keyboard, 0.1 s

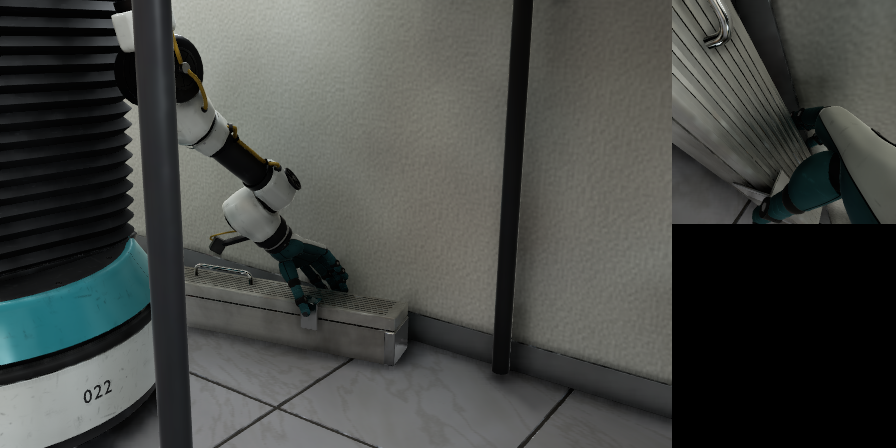R -29 566 1338, 44 84 -30, 41 11 91, 96, tips 17 -1 126, 26 115 120, 4 124 126, -18 104 123, -30 106 102. Camera 650, 0 30 95, 100 -1 0

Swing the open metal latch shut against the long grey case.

> a1 r15 s3 e1 l2 thumb 0 -2 -1 index 0 -1 1 middle 0 -1 0
